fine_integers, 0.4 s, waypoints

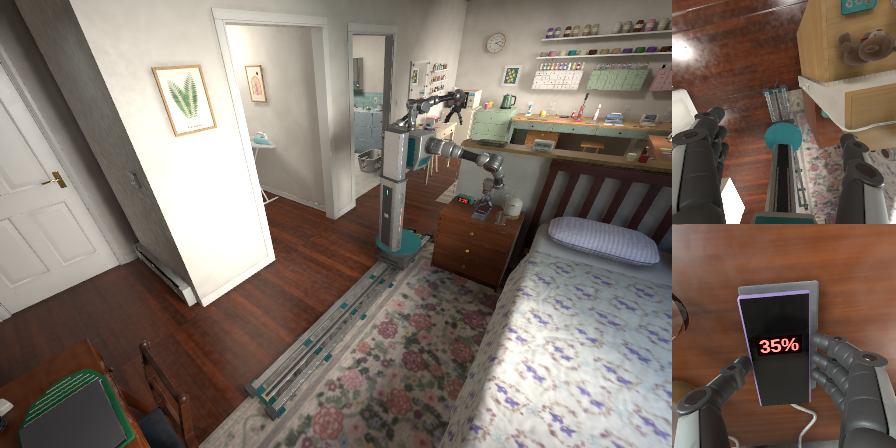R 408 -511 54, -1 2 -100, -27 96 2, 68, tips 0 -47 145, 23 39 147, 0 39 147, -23 39 147. L 679 48 631, 0 0 -100, 0 -100 0, 126, tips 0 76 145, 23 -74 147, 0 -74 147, -23 -74 147. Base. Camera -1693 -1475 1195, 47 71 -52, 81 -58 -5
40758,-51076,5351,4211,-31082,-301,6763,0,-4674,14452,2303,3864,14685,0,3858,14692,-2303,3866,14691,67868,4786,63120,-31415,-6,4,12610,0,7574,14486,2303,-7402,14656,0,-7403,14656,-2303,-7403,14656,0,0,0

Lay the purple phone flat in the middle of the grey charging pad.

40667,-50862,3555,4248,-31079,-298,5290,0,-3715,14383,2303,3519,14648,0,3338,14651,-2303,3345,14652,67886,4765,63111,-31414,-4,4,12610,0,7574,14486,2303,-7402,14656,0,-7403,14656,-2303,-7403,14656,-13,-3,0
